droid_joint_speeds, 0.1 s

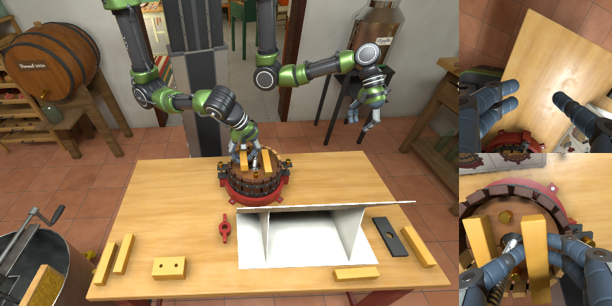R joints -36 -5 113 25 -76 142, 373 49 167, 0 0 -100, -26 -97 0, 19, tips 0 -18 144, 12 19 147, -12 19 146. L joints 50 -1 117 27 -85 140, 382 499 213, 0 0 -100, 100 8 0, 40, tips 0 29 146, 12 -27 147, -12 -28 147. Torso joints 716. Base. Camera 916 -142 730, -71 18 -68, 28 96 -3

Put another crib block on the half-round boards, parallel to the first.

[-0.07, 0.02, -0.03, -0.12, 0.00, 0.04, 0.96, 0.000, 0.000, 0.000, 0.000, 0.000, 0.000, 0.000, 0.000, 0.000, 0.00, 0.00, 0.00, 0.00, 0.00, 0.00, 0.68, 0.000, 0.000, 0.000, 0.000, 0.000, 0.000, 0.000, 0.000, 0.000, 0.000, 0.000, 0.000, 0.00]
